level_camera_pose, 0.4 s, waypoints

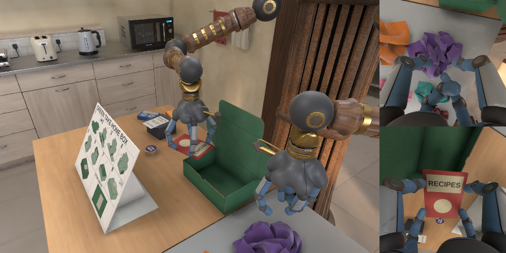R -1 528 797, 0 100 0, -98 0 -19, 113, tips 0 -68 178, 67 17 178, 12 65 178, -65 -15 178. L 245 506 443, 2 100 0, 6 0 100, 0, tips 0 45 179, 45 0 179, 0 25 114, -5 0 175. Base. Camera 1487, -1 50 87, 100 1 0
R500632449500600500402500481113t500500500i500500500m500500500r500500500 L561627361502600500506500600000t500500500i500500500m500500500r500500500 B500500500

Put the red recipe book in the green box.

R524641430500600500401500514098t500527494i461483490m488464490r536515490 Lt500501501i501500500m501500500
